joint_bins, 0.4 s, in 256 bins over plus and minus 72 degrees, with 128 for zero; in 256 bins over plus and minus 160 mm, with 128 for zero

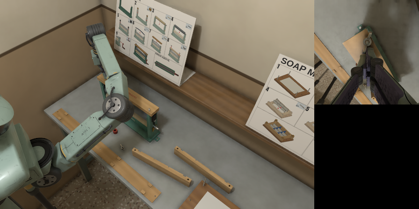R joints 10 115 -75 85 -66 106 6, 632 315 1040, 1 1 -100, 97 -26 1, 0. Torso joints 594. Base. Camera 340 -640 1911, 34 57 -75, 84 -54 -2

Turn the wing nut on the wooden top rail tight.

117 129 124 121 127 127 131 0 128 128 128 128
